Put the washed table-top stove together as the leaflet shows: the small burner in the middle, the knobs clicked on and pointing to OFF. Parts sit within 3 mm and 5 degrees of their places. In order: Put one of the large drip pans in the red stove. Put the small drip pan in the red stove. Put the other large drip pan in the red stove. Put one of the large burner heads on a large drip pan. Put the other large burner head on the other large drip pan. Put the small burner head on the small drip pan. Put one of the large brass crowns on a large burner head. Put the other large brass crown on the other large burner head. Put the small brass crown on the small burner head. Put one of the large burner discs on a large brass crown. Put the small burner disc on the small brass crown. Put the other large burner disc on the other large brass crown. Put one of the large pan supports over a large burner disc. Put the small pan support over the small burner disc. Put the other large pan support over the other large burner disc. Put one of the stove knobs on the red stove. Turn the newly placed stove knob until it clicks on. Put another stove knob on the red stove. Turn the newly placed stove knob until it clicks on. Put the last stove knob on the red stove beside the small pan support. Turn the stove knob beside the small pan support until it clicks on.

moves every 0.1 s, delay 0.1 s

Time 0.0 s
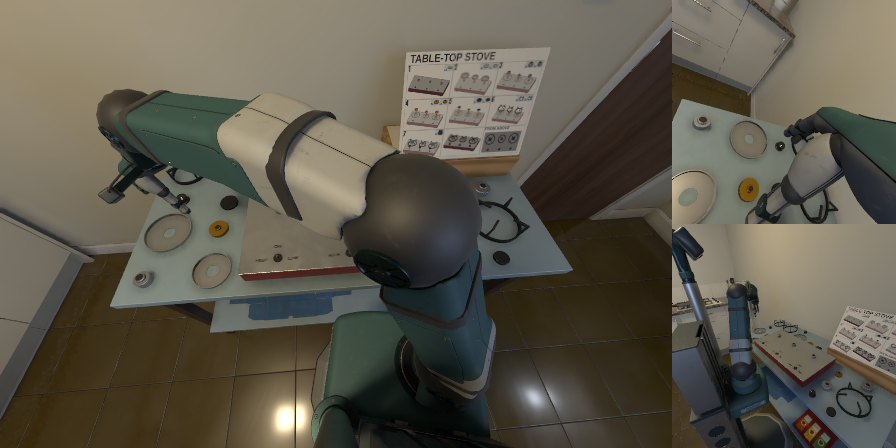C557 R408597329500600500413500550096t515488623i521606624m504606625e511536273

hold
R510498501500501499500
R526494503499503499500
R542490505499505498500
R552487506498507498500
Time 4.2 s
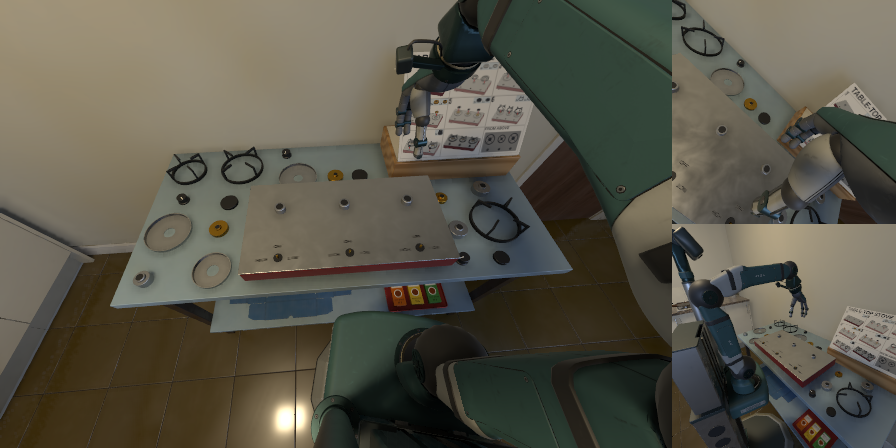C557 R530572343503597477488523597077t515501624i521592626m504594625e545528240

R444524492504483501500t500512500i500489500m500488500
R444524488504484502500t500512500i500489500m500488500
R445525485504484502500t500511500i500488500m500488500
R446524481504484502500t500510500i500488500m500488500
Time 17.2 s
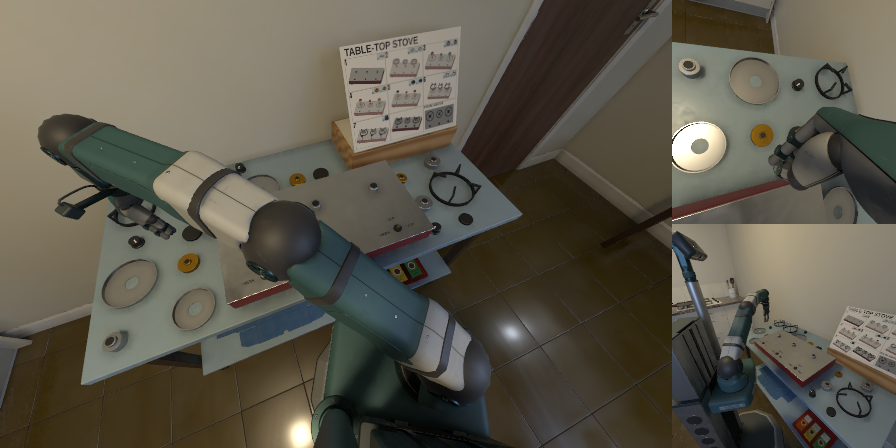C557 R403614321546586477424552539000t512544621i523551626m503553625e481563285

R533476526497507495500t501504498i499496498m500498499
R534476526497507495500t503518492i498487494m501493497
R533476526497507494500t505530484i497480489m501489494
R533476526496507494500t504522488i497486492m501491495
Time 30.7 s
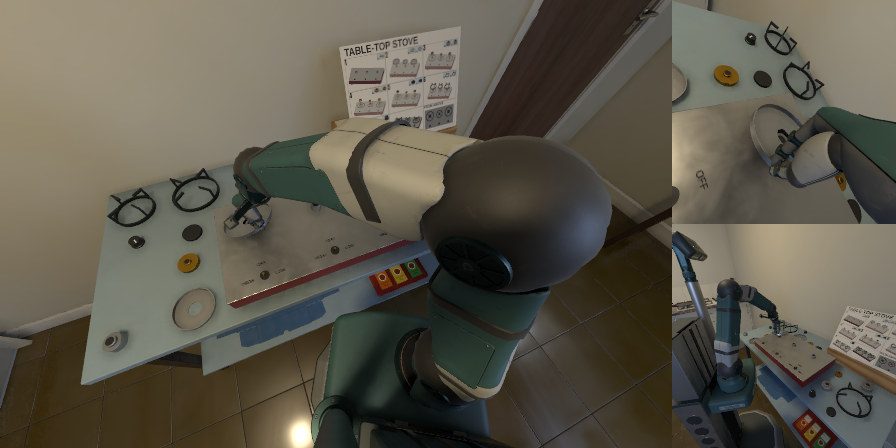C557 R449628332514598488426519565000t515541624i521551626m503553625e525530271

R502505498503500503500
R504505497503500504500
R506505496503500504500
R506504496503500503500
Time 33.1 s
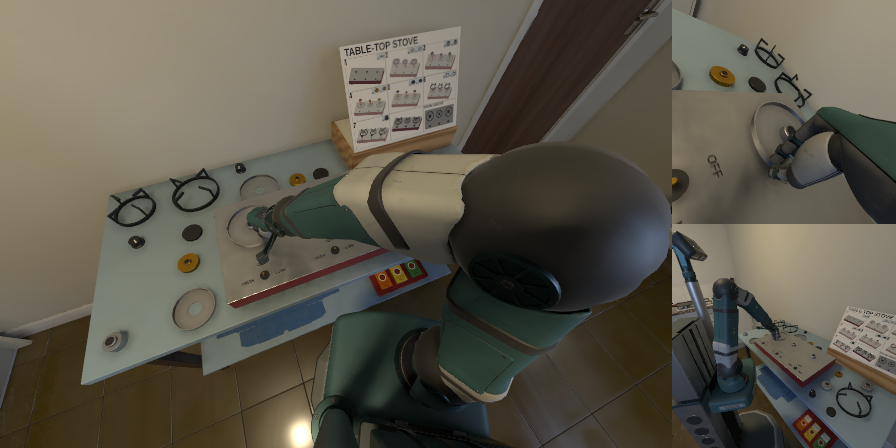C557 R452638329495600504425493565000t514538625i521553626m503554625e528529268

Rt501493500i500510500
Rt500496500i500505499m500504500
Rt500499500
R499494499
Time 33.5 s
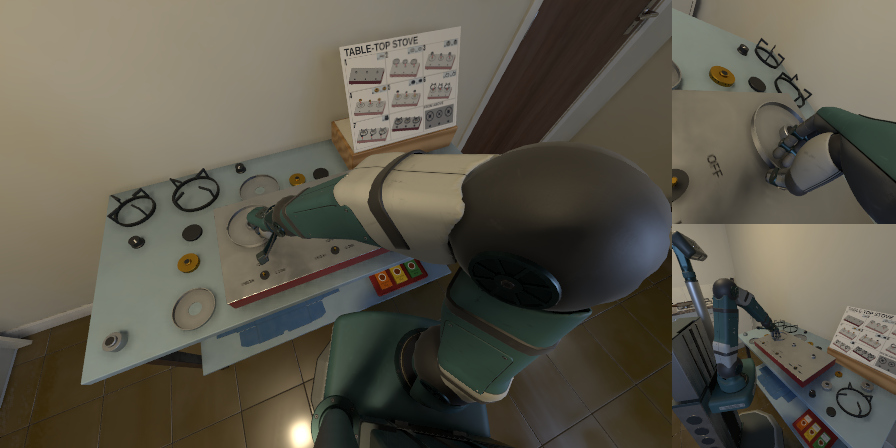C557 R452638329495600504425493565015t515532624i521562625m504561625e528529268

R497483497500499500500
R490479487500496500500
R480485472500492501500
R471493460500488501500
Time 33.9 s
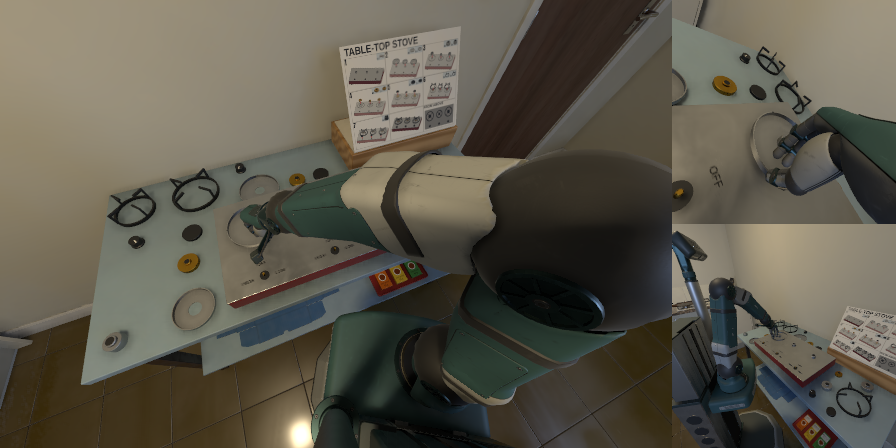C557 R449632326495600504422493563014t515532625i521562625m504561625e530528265

R467498455500487500500
R466500454500486500500
R465500453500487501500
R465501452500487501500
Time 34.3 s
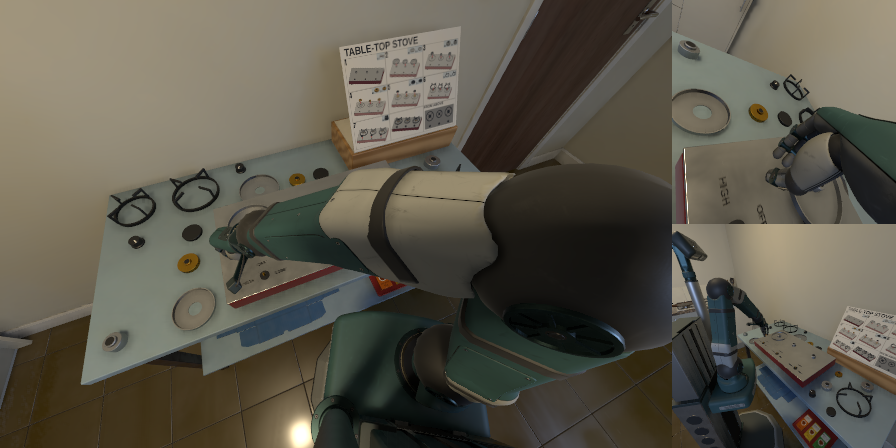C557 R436631309494600504412493547014t515532625i521562625m504561625e529528263

R465505452500487501500
R467514454500488501500
R471526459499490501500
R479534469499493501500
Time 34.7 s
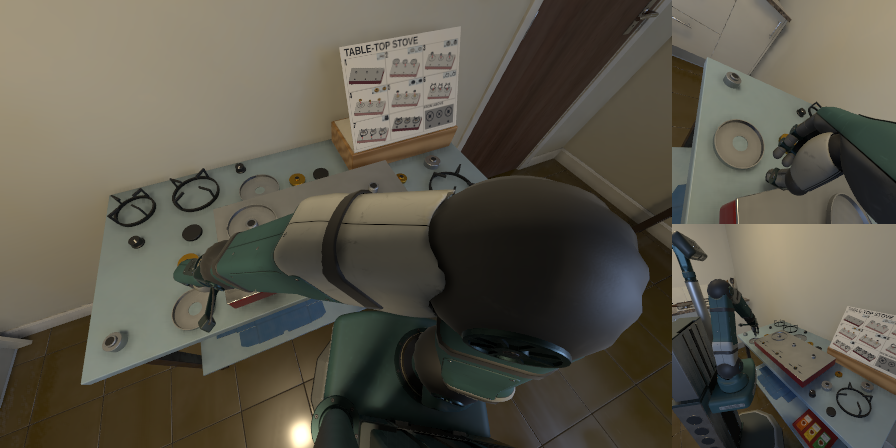C557 R423635291493600503405492531014t515532625i521562625m504561625e522530262

R487538480499496501500
R493535488500498501500
R497529494
R499519497
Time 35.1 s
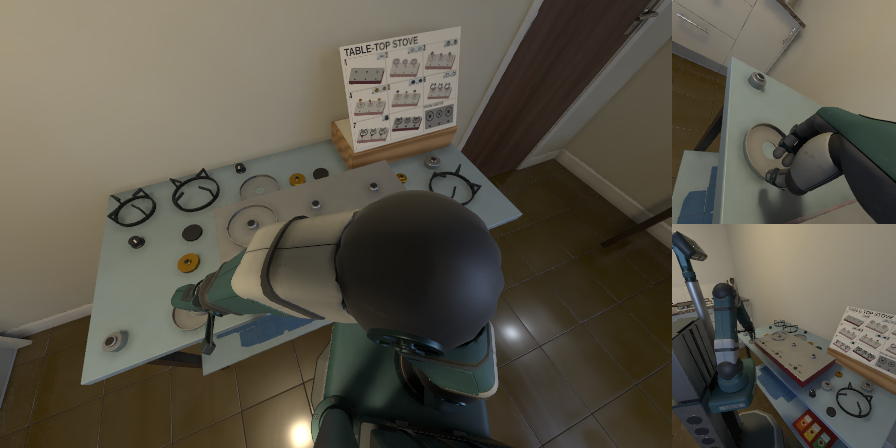C557 R418649284492600502404491526014t515532625i521562625m504561625e510534263

R500509499
R500502499500500500500
hold
hold
R501506500
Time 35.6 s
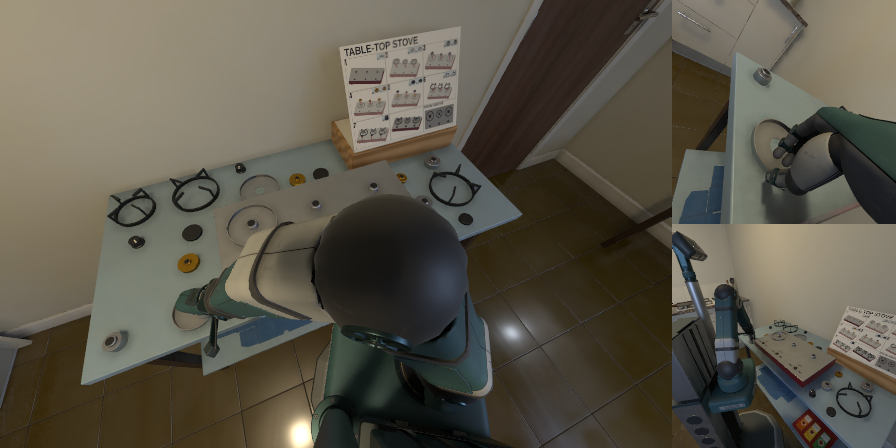C557 R417653284492600502404491526014t515532625i521562625m504561625e506536264

R501512500
R501514500
R501511500
R501506500
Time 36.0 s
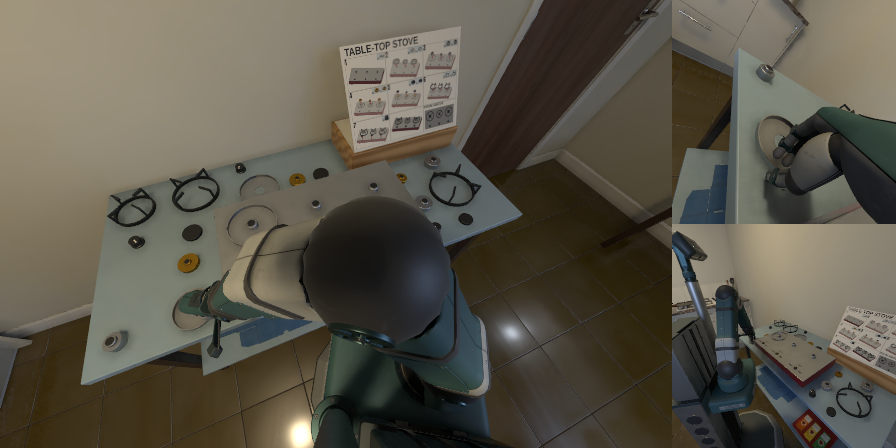C557 R418657284492600502404491526014t515532625i521562625m504561625e504538265

R500502500
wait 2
Rt500503499i500499500m501499500
Rt501510497i499495499m501497499
R499501500t502516495i499491497m500495498
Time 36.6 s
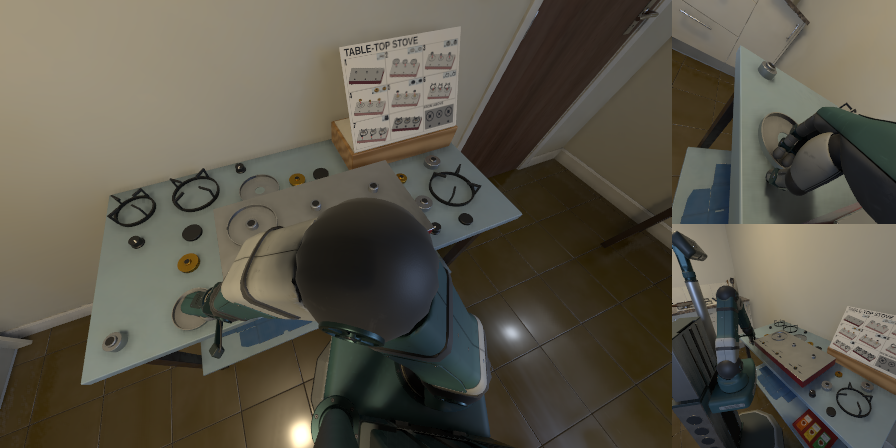C557 R418658284492600502404491526014t515532624i521562625m504561625e502538265

Rt502518494i499489496m500494498
hold
Rt500505499i500496499m500499500
Rt501512495i500491497m500496499
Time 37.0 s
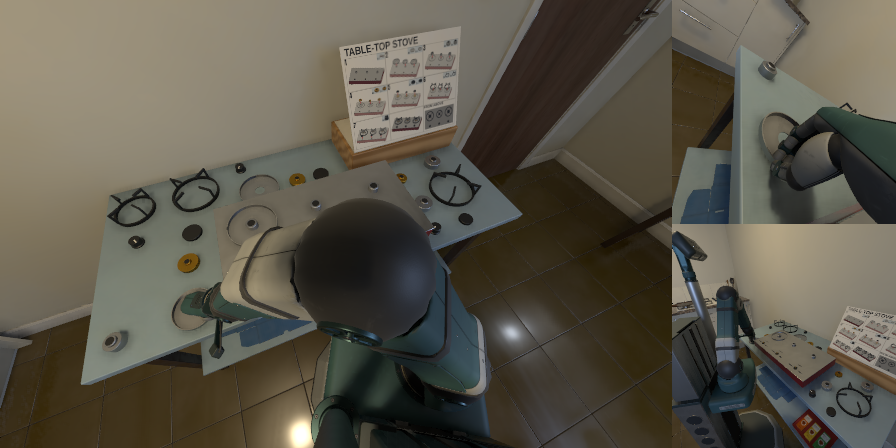C557 R417658284492600502404491526000t516544622i521556624m504557624e502538265

Rt502518491i500487494m500494497
hold
Rt502519491i499485494m501493497
R500498500500500499500
R499496500499500496500t502519491
R498493500498500494500t502520490i498484493m500492497
R498492500498500493500
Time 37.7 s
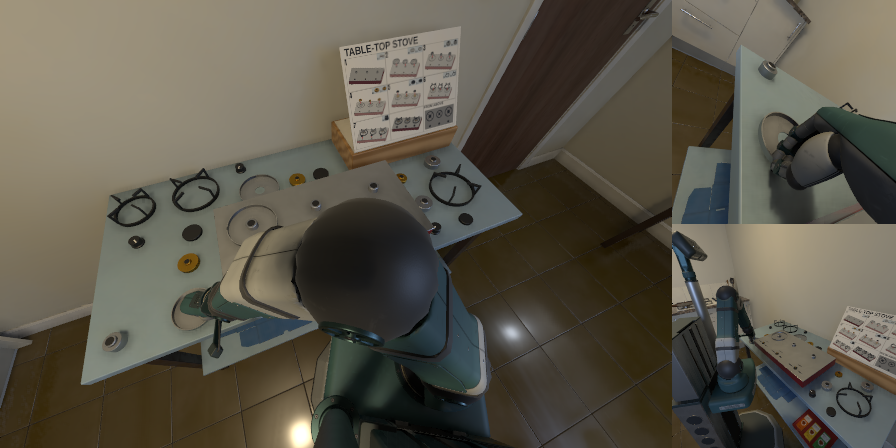C557 R417658284494600502404494526000t516544622i521555624m505556624e503538265

R499491500498500492500
R499490500498500491500
R498488500497500489500
R497487500497500486500
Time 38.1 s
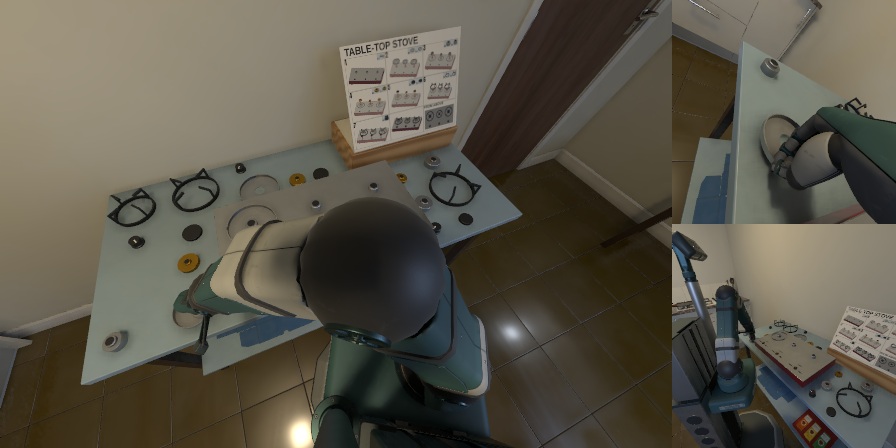C557 R417654284505600499404505526000t516544622i518555624m504555624e503538265

R496487501496500484500
R496487501496500484500
R497487501496500484500
R497486501496500483500
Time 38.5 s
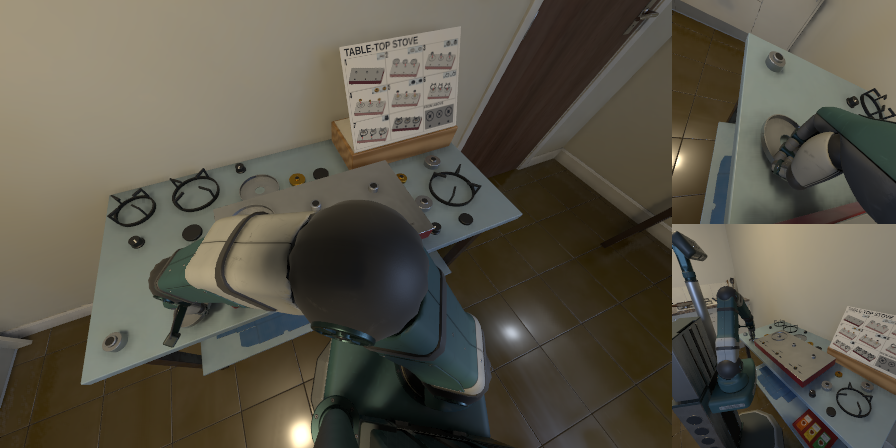C557 R417649284526596493407527525000t516544622i518555624m504555624e501539265

R497487501496500483500
R497489501496500483500
R498489501496500483500
R498488501496500483500
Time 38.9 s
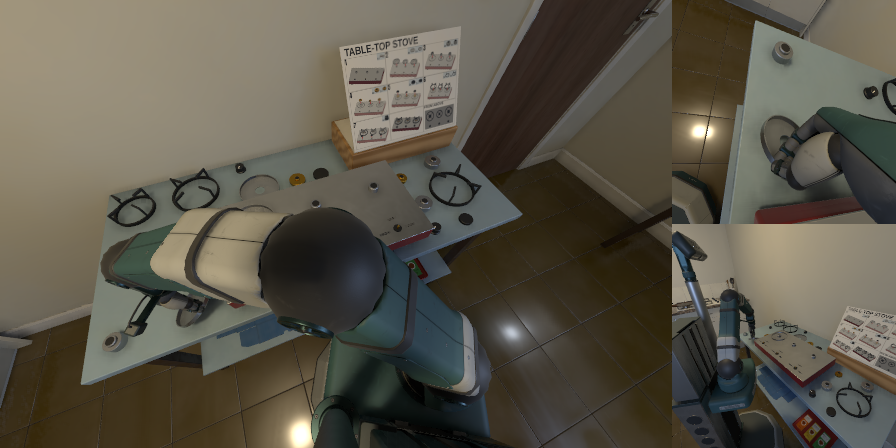C557 R416643284547587487416549522000t516544622i518555624m504555624e494544267

R498488500496500485500
R498488500496500486500
R499483500497500490500
R500475501
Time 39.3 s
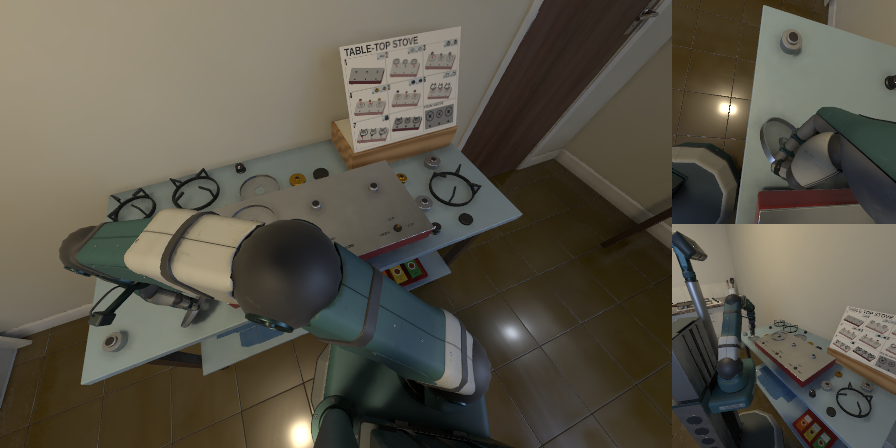C557 R416638284565574483429567519000t516544622i518555624m504555624e485552269

R503465503500501499500
R506458507500502500500
R511457514500503500500
R517461521500505500500
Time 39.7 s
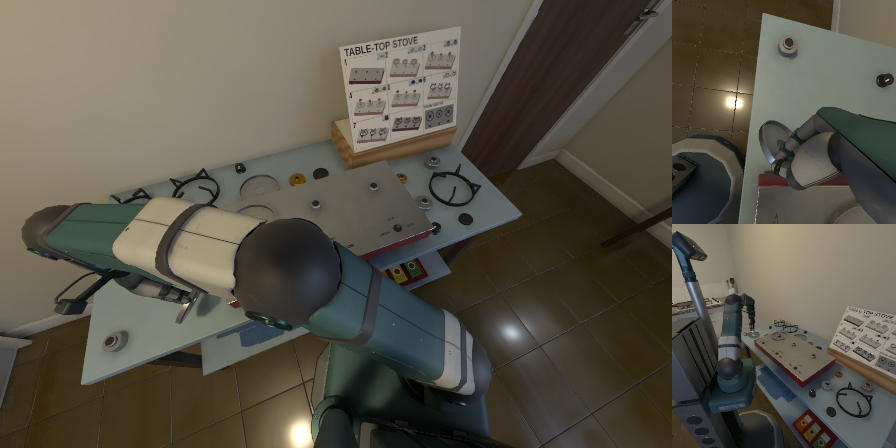C557 R417625285568571481432570519000t516545621i518556624m504555624e487551270

R523468527500507499500
R527477532500509499500
R530485536500510500500
R532491537500511500500t502520491i502483492
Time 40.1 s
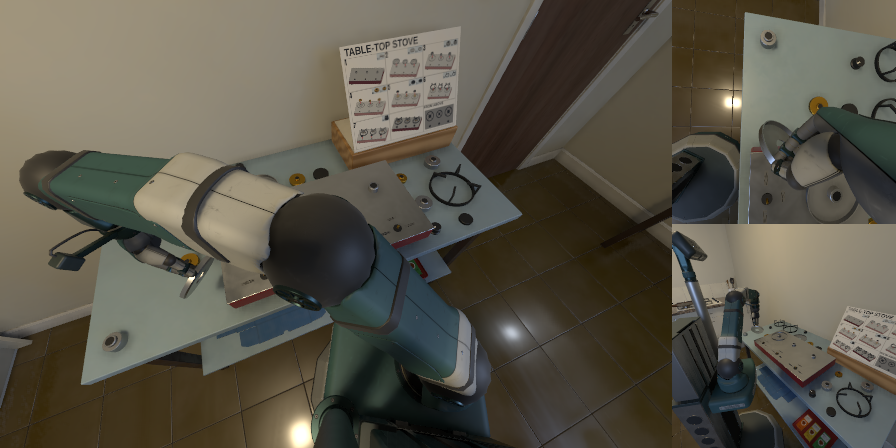C557 R426611295566571475434571526000t516545621i518556624m504555624e495545273

R532494537500511500500
R531495537500511500500
R531495537500511500500i498485493m500492495
R532496537500511500500i497487494m500491495
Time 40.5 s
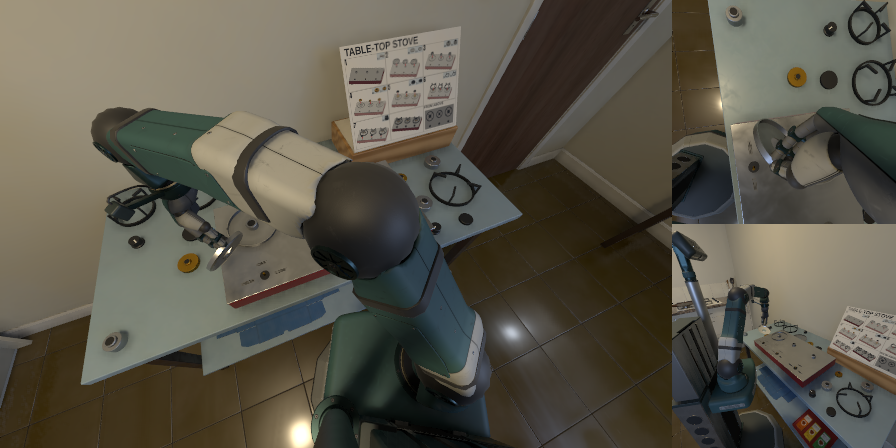C557 R439608311561571464439570536000t516544622i523555624m505556625e504541278

R531496537500511500500t503520490i497488495m500492496
R532496537500512499500
R531496536500512499500t502494504i499502502m500499502
R520497523500507500500i499500502
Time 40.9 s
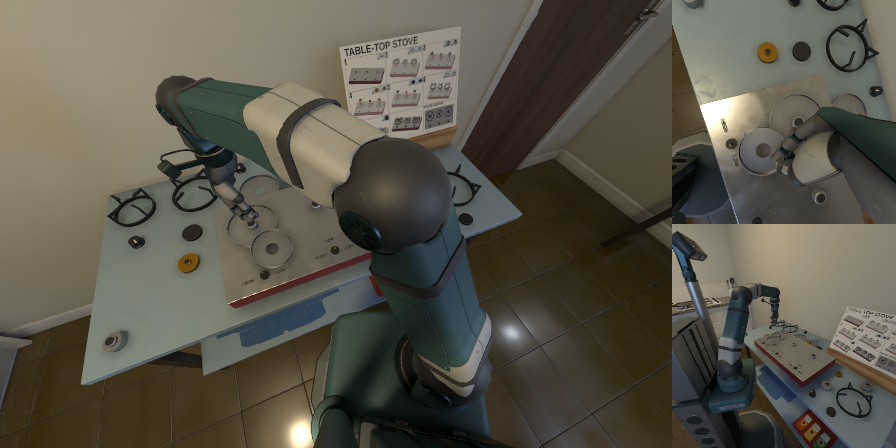C557 R452607326554571455446571545000t513550620i522552623m504553623e510539283

Ri499498501m500497501
R498500499500500500500t502500500i499498499m500499500
Rt503512496i499491496m501495498
Rt502504499i500497499m500498499
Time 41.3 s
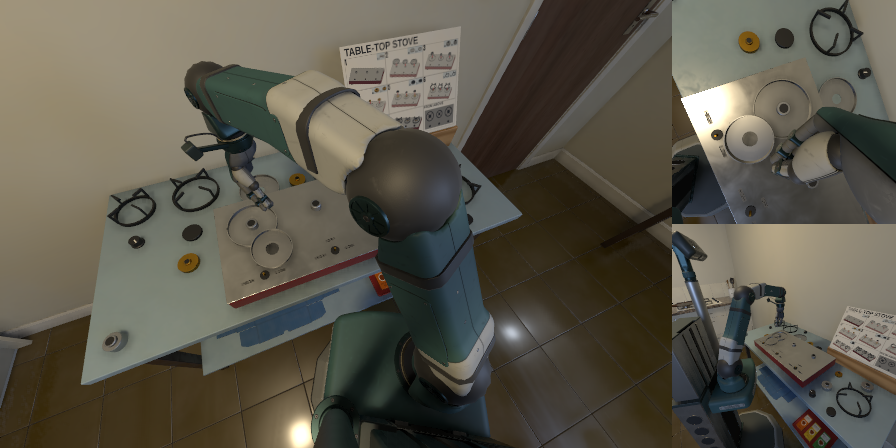C557 R457606332551571451449571549000t514544624i521553626m504552625e512539285

R500500500t502502500m500499500
R501503498503500503500t501501499i500498499m500499499
R502507497506500507500t501501499i500498499
R503511493510499510500
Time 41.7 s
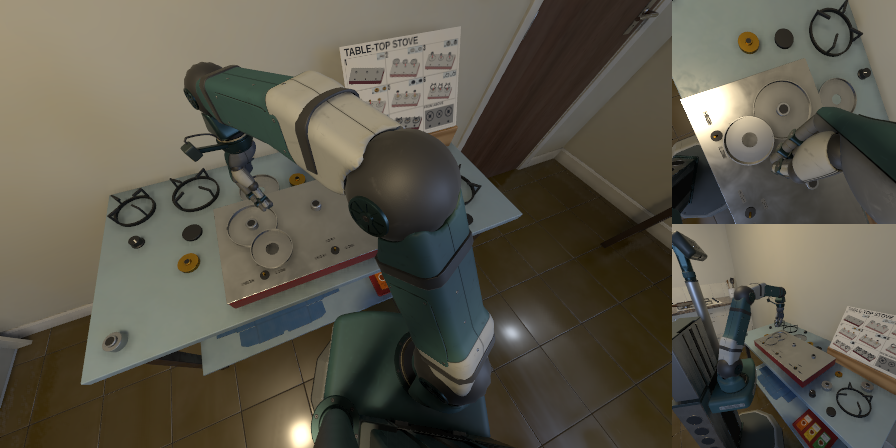C557 R457607332550572452448569550000t514545624i521553626m504552626e513539284

R503515492512499513500
R503516492513499514500
R504516492513499515500
R504517492514499515500
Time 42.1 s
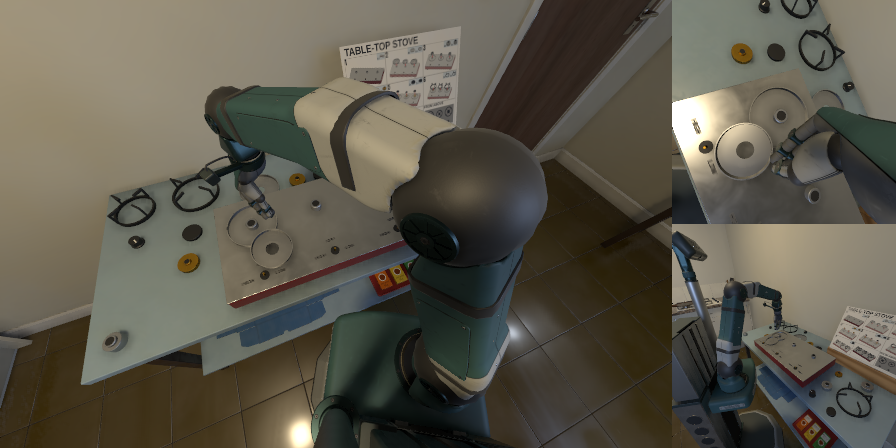C557 R458613330538586465437551559000t514544623i522553625m504552625e522532275

R503517491513499515500
R503517491513499515500
R503517492513499514500
R504516493512499513500
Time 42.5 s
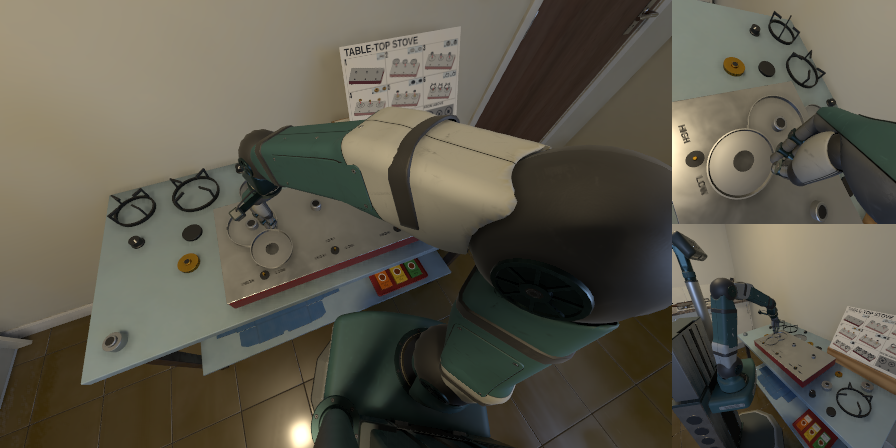C557 R458621327519597483429526565000t514544623i522553625m504552625e532528265

R503514494510499512500
R502514495508500509500
R501515496505500506500
R501511498503500503500
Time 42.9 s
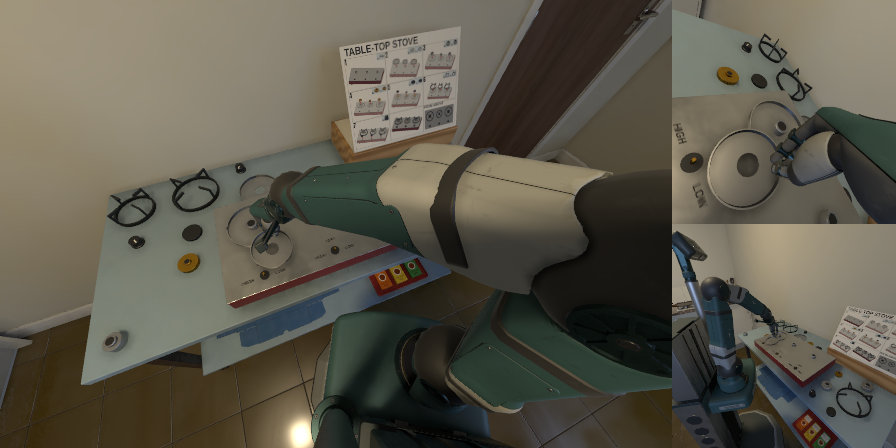C557 R459627325503600498425504566000t514544623i522553625m504552625e537527260

hold
hold
R499507500
R499514501
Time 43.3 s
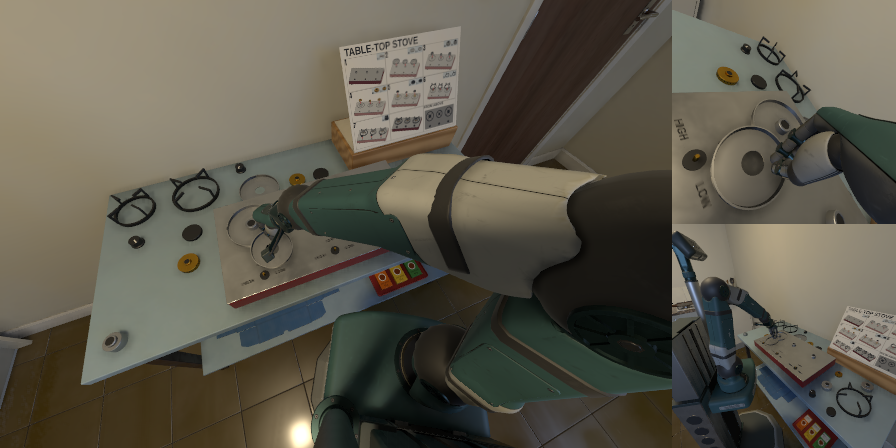C557 R459630324500600500425500566000t514544623i522553625m504552625e537527260

R501516503500501500500
R504513505500502500500i500499500
R507508509500503500500
R509504513500504500500
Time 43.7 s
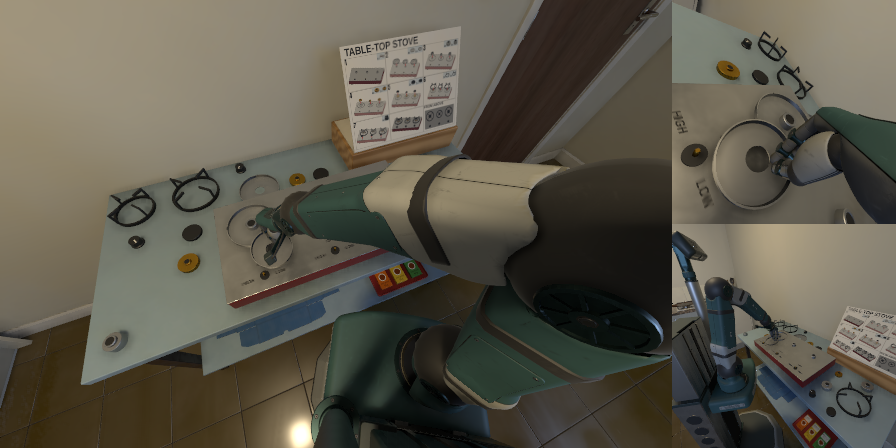C557 R460635326500600500426500567000t514544623i522553625m504552625e534528263

R510501515500505500500
R511501516500505500500m500499500
R511501516500504500500
R512501516500504500500
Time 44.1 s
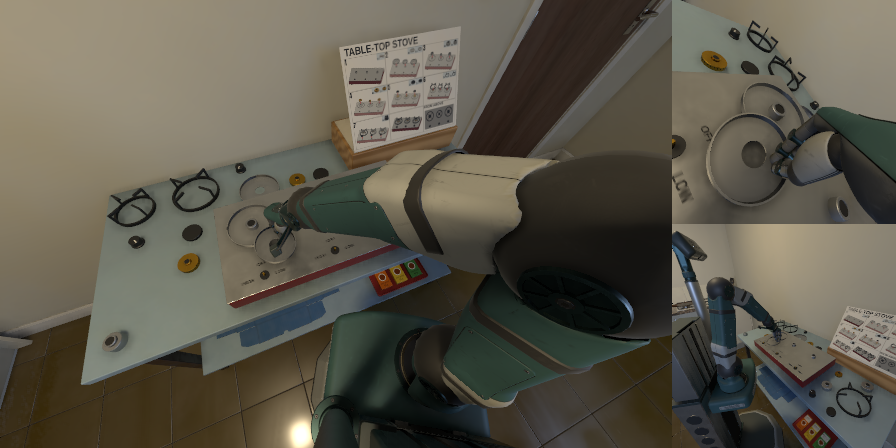C557 R463636331500600500430500572000t514544623i522553626m504552625e534528264

R512501516500504500500t501501499
R512501517500505500500
R511501517500504500500
R511501516500504500500
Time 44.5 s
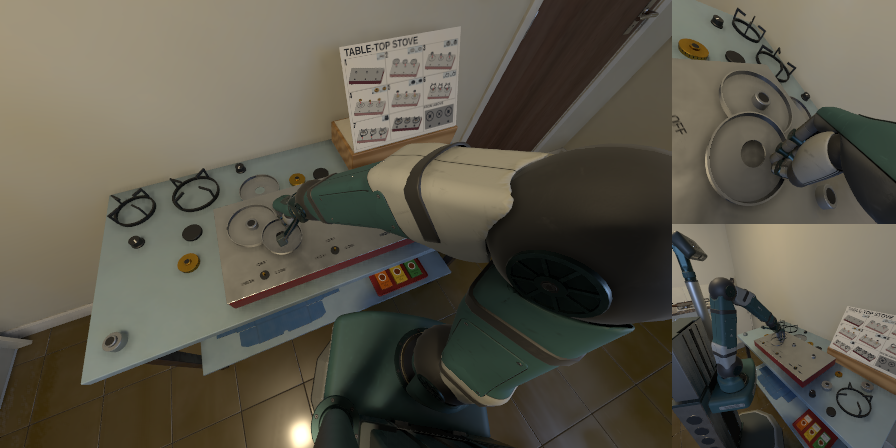C557 R467636337500600500435500576000t514544623i522553626m504551625e534528266

R511501516500504500500
R512501516500504500500
R511501516500504500500t501502500
R511500515500504500500
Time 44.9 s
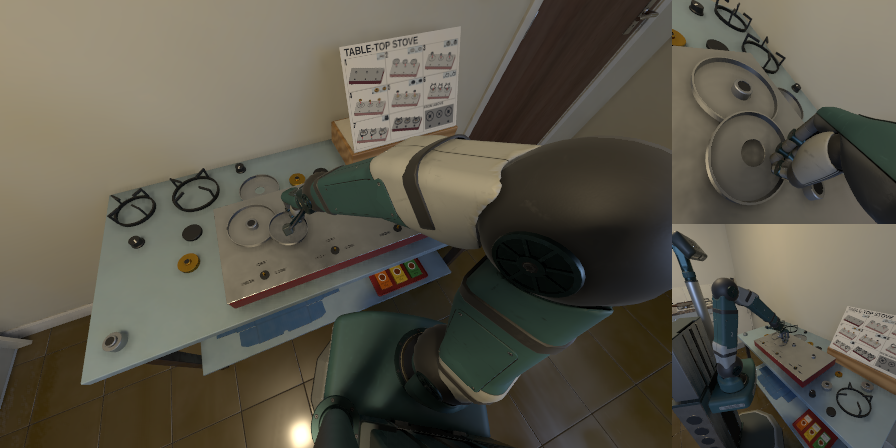C557 R472637343500600500440500580000t514544623i522553626m504551625e533528268

R509496512500503500500
R506490507
R502485502
R500484498i500498499
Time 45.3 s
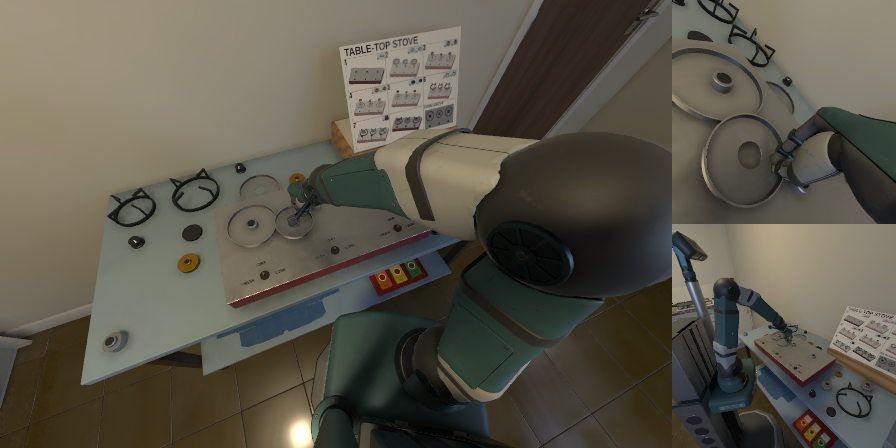C557 R475635348500600500443500582000t514544623i522553626m504551625e534529269

R499489498
hold
hold
hold
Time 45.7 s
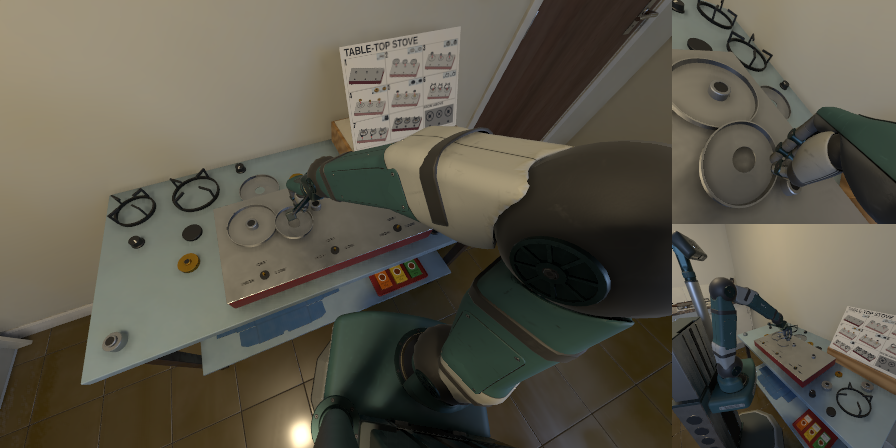C557 R475631347500600500443500582000t514544623i522553625m504551625e535528266

R501501492500499500500
R502502484500498500500
R502504481500497500500
R501507483
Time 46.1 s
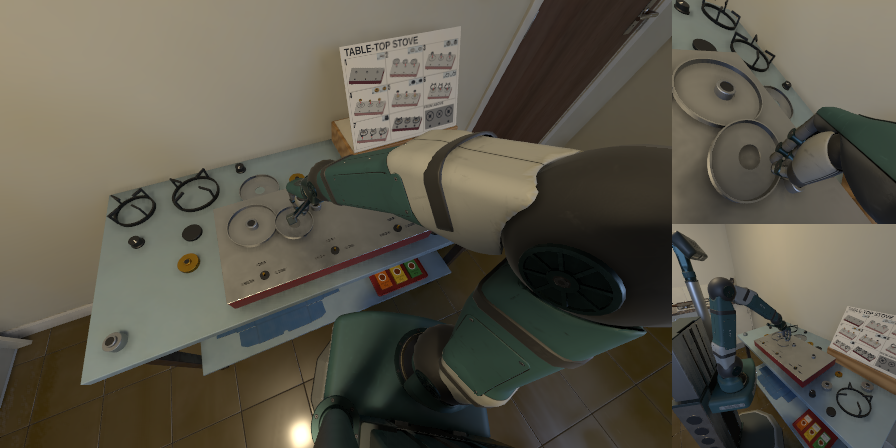C557 R475631344500600500442500582000t514544623i522553625m504551625e537528264

R500511489500498500500
R501514494
R503512498500500500500
R506508500500502500500
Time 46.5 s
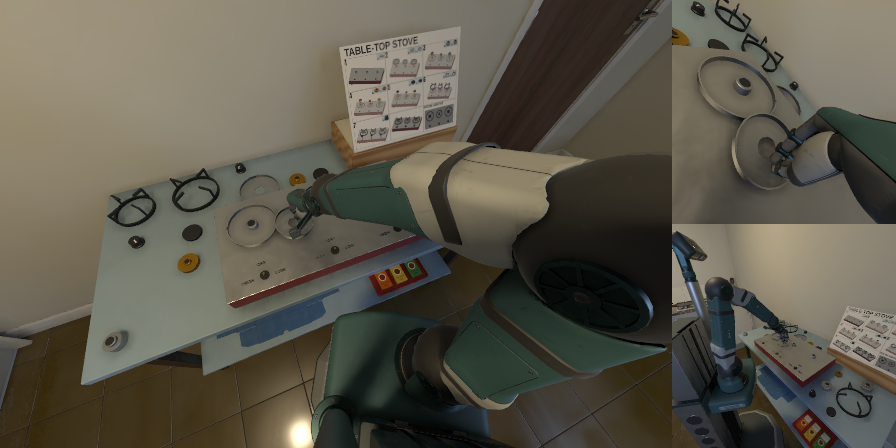C557 R475635340500600500440500580000t514544623i522553625m504551625e537527264

R509503500500502500500
R511501501500502500500
R511501501500503500500
R510501501
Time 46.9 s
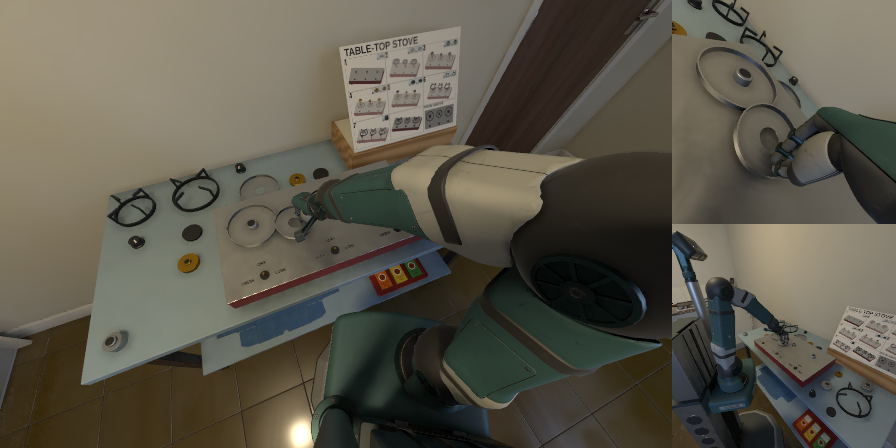C557 R479637339500600500442500581000t514544623i522553625m504551625e537527264

R507500500
R503498500
R500491497
R499484493502499501500
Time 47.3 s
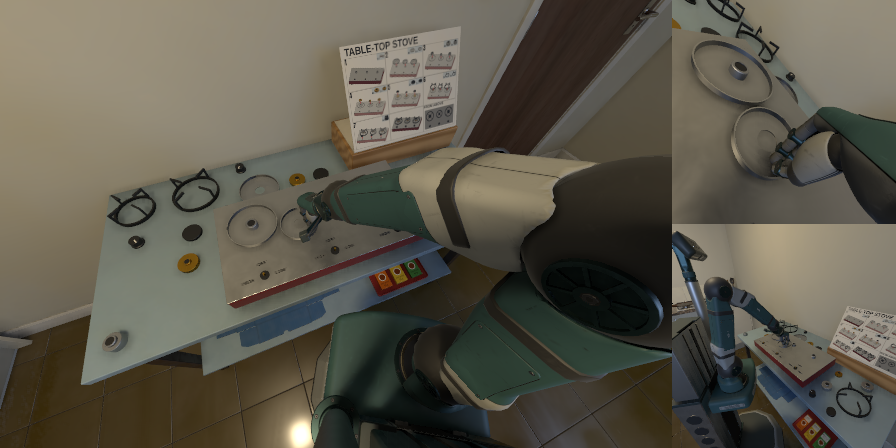C557 R481638339500600500444500583000t514544623i522553625m504551625e538527263

R498483484504497503500t501498500i500501500m500502500
R497489477505495504500t501492501i500506500m500507500
R497499480504496503500t500488501i500508500m500509500
R497506487502498502500t500490501i499507500m500508500
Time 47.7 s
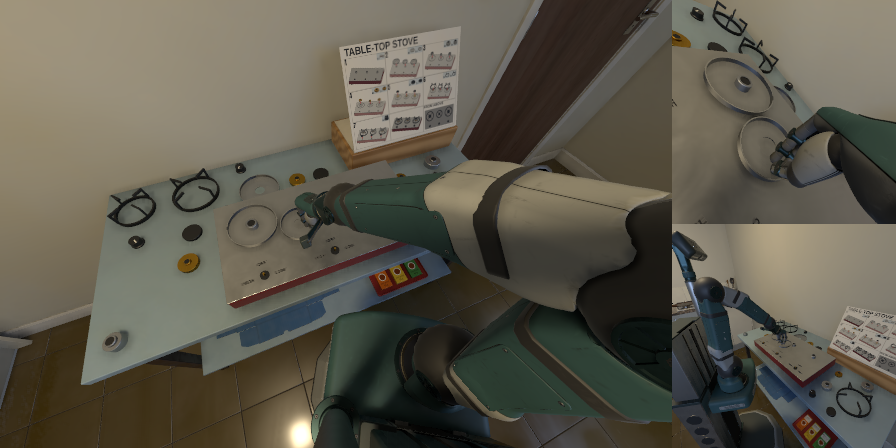C557 R480632334497600505441494580000t515542623i522555625m504554625e543526255

R498507495501499501500
Rt501498500
hold
hold
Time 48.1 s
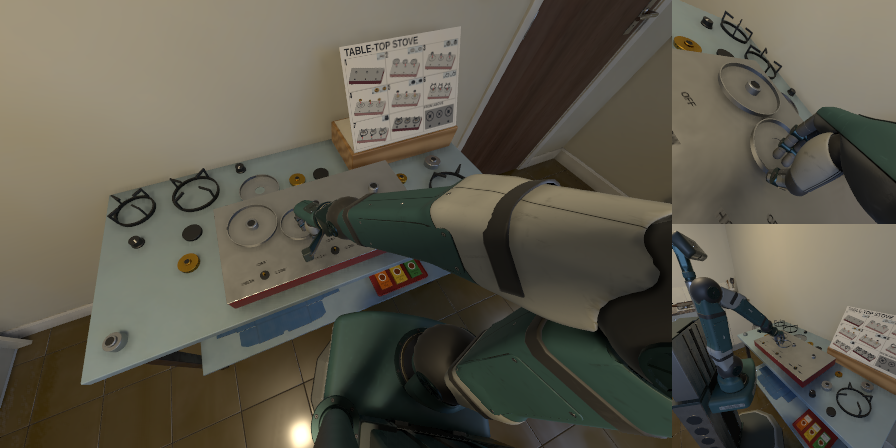C557 R480634331495600507439491579014t515532624i521562625m504562625e544526254

R500506499
R500512499
R500513500
R500511500
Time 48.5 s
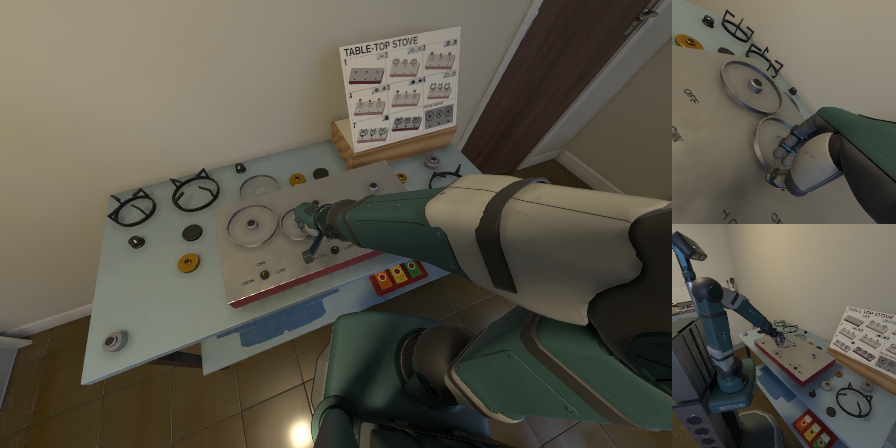C557 R480636331495600507439491579014t515532624i521562625m504562625e543527255

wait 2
R500501500
hold
Rt500504500i500496500m500495500
hold
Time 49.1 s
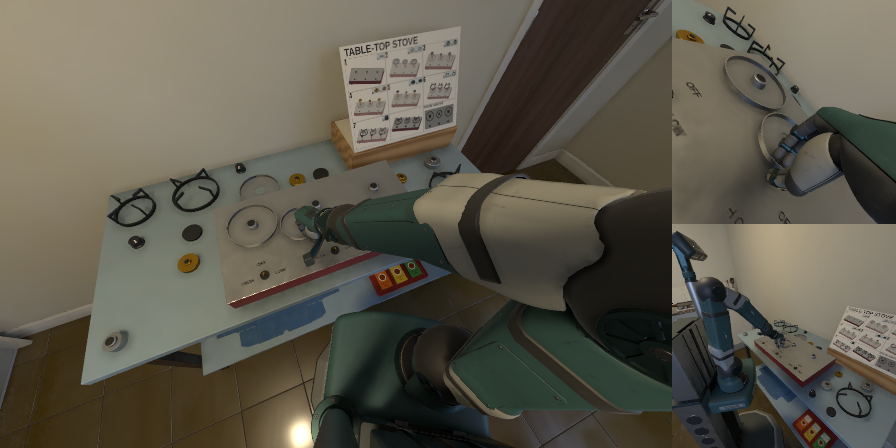C557 R480639331495600507439491579014t515532624i521562625m504562625e541527257

Rt500504500i500495500m500495500
Rt500504500i500495500m500495500
Rt500504500i500494500m500495500
Rt500504500i500494500m500497500
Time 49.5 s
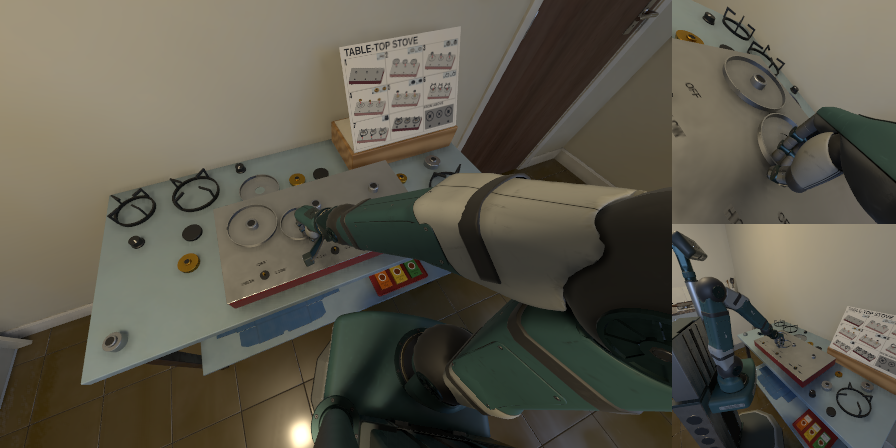C557 R479638331494600507439491579005t516537624i521558626m504556625e541527257

Ri500495500m500501500
Rt501510497i499493497m500496498
R500502499499500499500t502520491i499486493m501492496
R500500499497500498500t503528486i498481489m501489494
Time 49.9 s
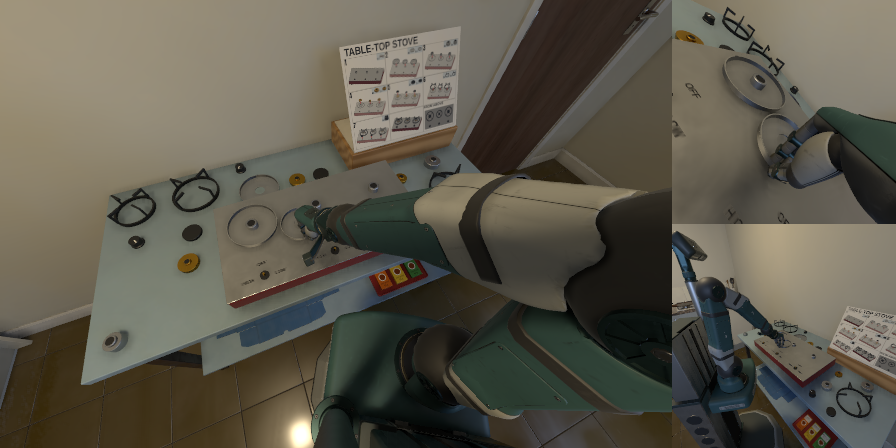C557 R479638331494600507439491579000t516539625i521554626m504554625e541527257

R499496500496500497500i498482491m501490495
R499493501495500496500i497482491m500490495
R499492501494500495500t502521491i497487494m500492497
R498491501493500494500t501519492i497488495
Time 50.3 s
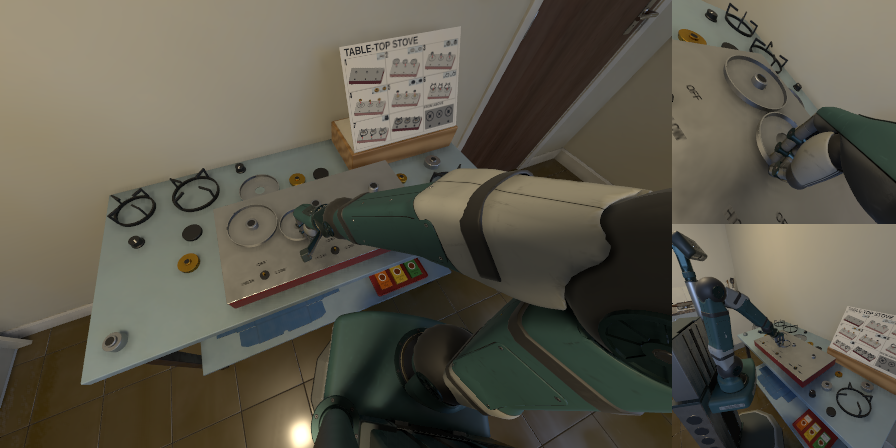C557 R479637331498600502439497579000t516540624i523552625m504553625e542527257

R498490501491500493500
R498488502490500492500
R498487502488500490500
R498486503487500489500
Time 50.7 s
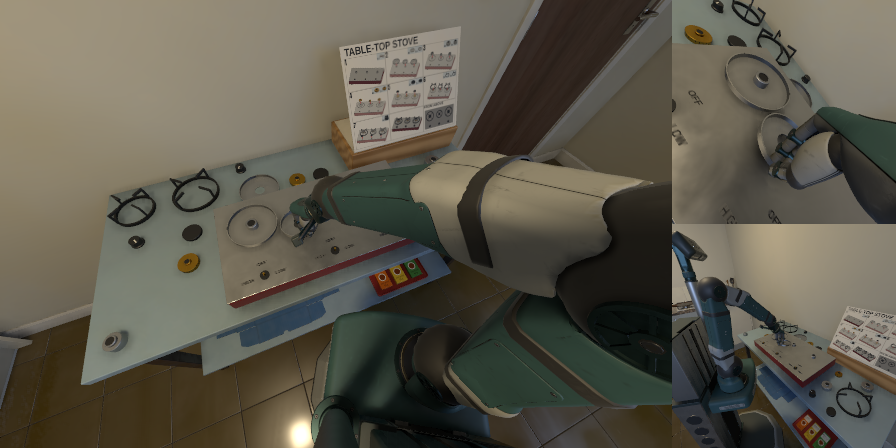C557 R479633331507599490439512578000t516540624i522553625m504553625e540527259

R498486503487500489500t502521491i498486494
R498487502487500489500t502519492i498487494
R498488502486500489500
R498488503486500489500
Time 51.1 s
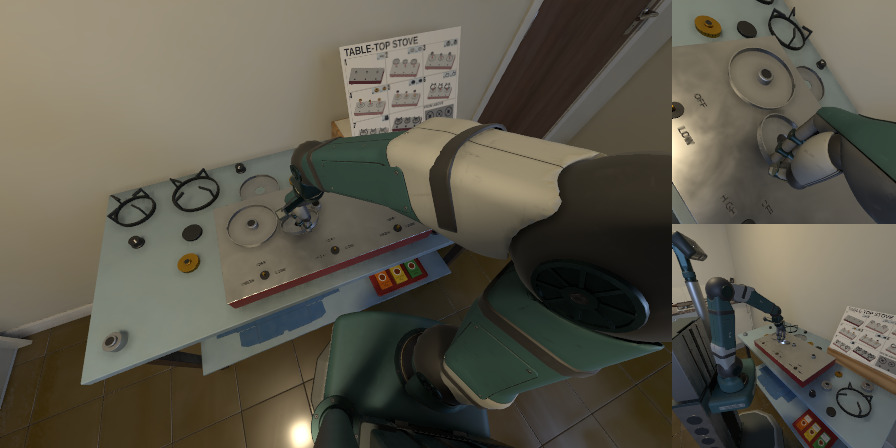C557 R479627331522594472442535574000t516540624i522553625m504553625e536528264

R498489503487500489500
R498489502487500490500
R498488502487500490500t502521491i498486494
R499488502488500490500t502519492i498487494
